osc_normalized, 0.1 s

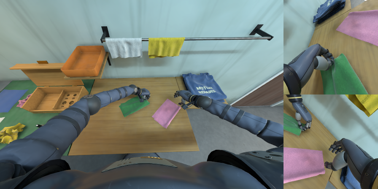R 494 -298 942, 18 6 -98, 94 28 19, 45, tips 15 17 124, 21 77 126, 4 77 125, -12 77 122, -27 79 110. L 587 -64 831, 1 -3 -100, -46 89 -4, 0, tips 16 -47 121, 21 -59 125, 4 -56 124, -12 -54 122, -27 -56 109. Base. Head -3 54. Camera 123 -4 1554, 58 -3 -81, -5 -100 0

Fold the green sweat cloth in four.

[0.000, 0.000, 0.000, 0.000, 0.000, 0.000, 0.05, 0.000, 0.000, 0.000, 0.000, 0.000, 0.000, 0.000, 0.000, 0.000, 0.000, 0.000, 0.000, 0.000, 0.000, 0.000, 0.006, -0.012, -0.016, 0.008, 0.001, -0.005, 1.00, 0.000, 0.000, 0.000, 0.000, 0.000, 0.000, 0.000, 0.000, 0.000, 0.000, 0.000, 0.000, 0.000, 0.000, 0.000, 0.000, 0.000, 0.000, 0.000, 0.000]
